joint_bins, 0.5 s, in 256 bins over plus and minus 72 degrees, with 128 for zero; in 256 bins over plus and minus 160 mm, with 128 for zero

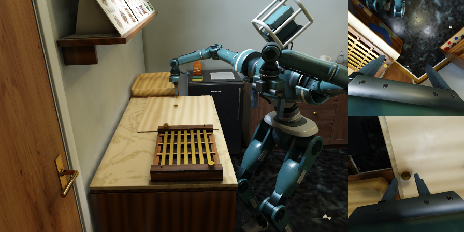R joints 46 100 -71 57 110 -73 -18, 225 -752 53, 0 0 -100, 44 90 0, 44. L joints 122 57 -94 102 -68 108 -132, 410 282 300, -1 0 -100, 0 100 0, 110. Torso joints 377. Base. Camera 1159 986 708, -43 -82 -39, -88 48 -4

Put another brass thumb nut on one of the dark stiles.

126 125 123 126 132 134 126 9 128 128 128 128 128 128 128 255 128 128 128 128
